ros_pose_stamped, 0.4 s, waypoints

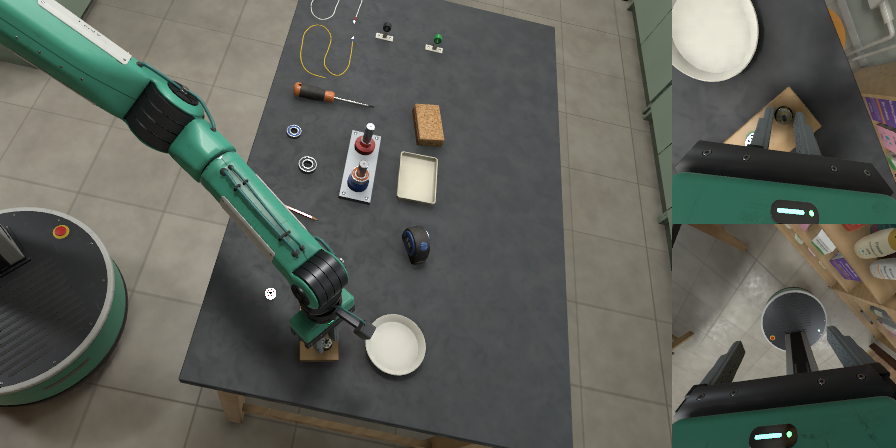R 346 27 316, 0 0 -100, 0 -100 0, 110. L 770 466 34, 26 0 -97, 0 -100 0, 27. Camera 892 206 995, -27 40 -88, 66 74 14
right_pose: {position: {x: 0.3461, y: 0.0275, z: 0.3164}, orientation: {x: 1.000, y: 0.000, z: -0.001, w: 0.001}}
right_gripper: {position: 0.1100}
left_pose: {position: {x: 0.7703, y: 0.4660, z: 0.0337}, orientation: {x: 0.991, y: -0.001, z: 0.131, w: 0.002}}
left_gripper: {position: 0.0273}

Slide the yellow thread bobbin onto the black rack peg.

right_pose: {position: {x: 0.3461, y: 0.0275, z: 0.3164}, orientation: {x: 1.000, y: 0.000, z: -0.001, w: 0.000}}
left_pose: {position: {x: 0.7700, y: 0.4658, z: 0.0399}, orientation: {x: 0.991, y: -0.001, z: 0.130, w: 0.002}}
left_gripper: {position: 0.0345}
